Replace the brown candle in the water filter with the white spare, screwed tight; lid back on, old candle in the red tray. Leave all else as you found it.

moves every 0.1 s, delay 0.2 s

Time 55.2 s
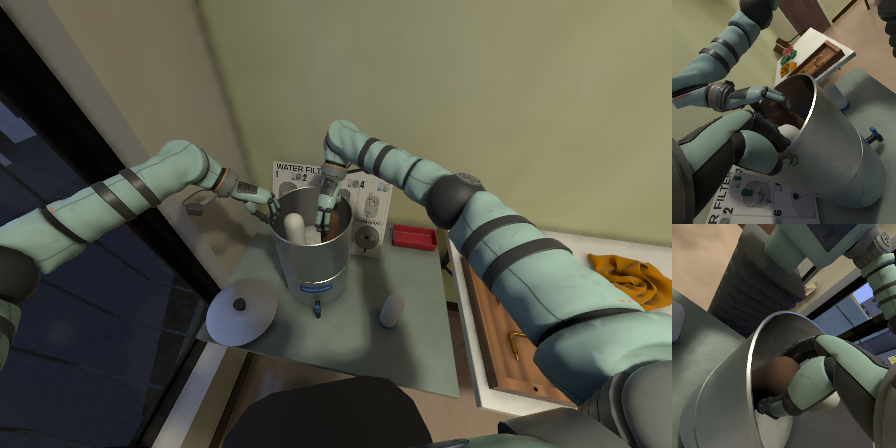C547 R499609353500600500457500410050t513507605i521569606m504570606e552563319 L462602347514599502402514484000t513465604i518456605m503457605e394564284

R502498499500545500500t500499500i497502500m500501500
R503499499500547500500
R502499499500547501500t500502500
R501498499500547501500
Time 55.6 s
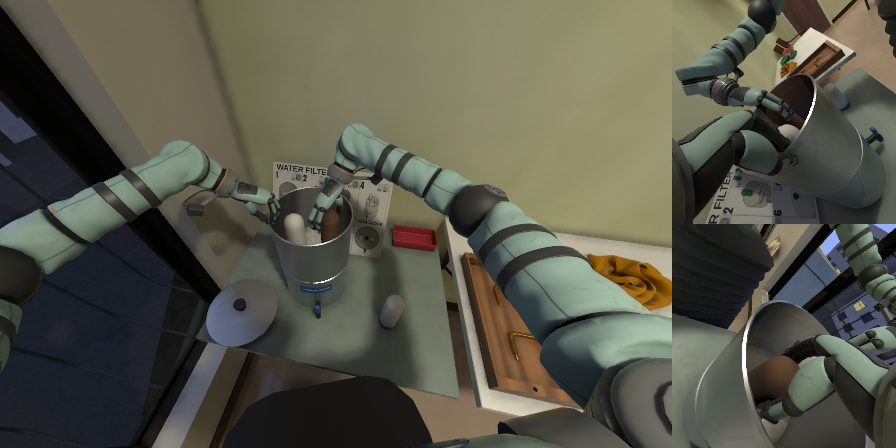C547 R498609353501600500420501440060t513502604i519575606m504575606e566568318 L462602347514599502402514484000t513465604i518456605m503457605e394564284

R501498499500547501500
R501499498501547501500
R500499498500547500500e514492497
R500498498500546500500
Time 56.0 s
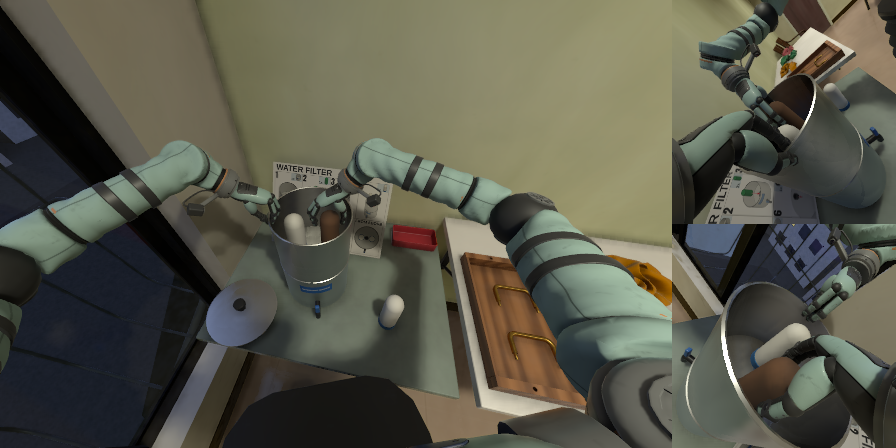C547 R498609353501600500400501507058t513504604i518575606m504574606e582568315 L462602347514599502402514484000t513465604i518456605m503457605e394564284

R500498499500547500500
R500498499500547501500
R499498499501547501500
R499498499501547500500t500501500i500501500m499499500
